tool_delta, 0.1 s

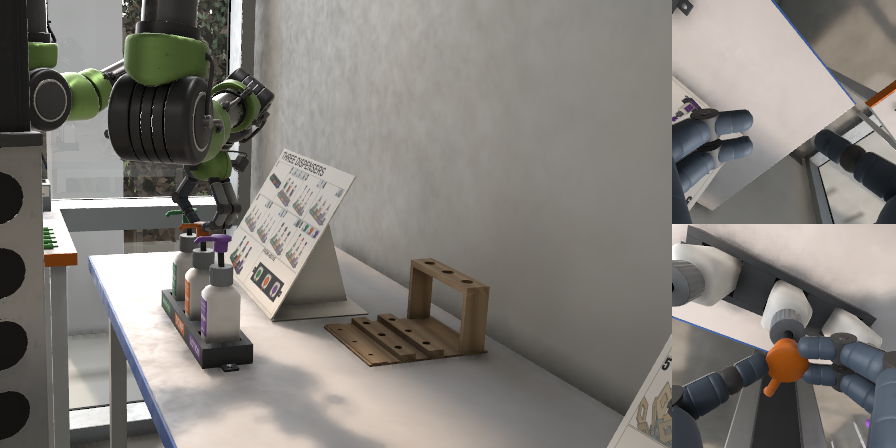R -209 286 1275, -4 100 -6, 80 0 -60, 21, tips 0 -19 128, 12 18 129, -12 20 129. L -406 222 1616, 0 100 0, -90 0 43, 45, tips 0 32 130, 12 -31 131, -12 -31 131. Base. Camera 464, 1 20 98, 100 -5 0

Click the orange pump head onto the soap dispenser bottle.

R499500501500500500485t500514493i500489495m500487494 L500500500500500500499t500500500i500500499m500500499 B500500500
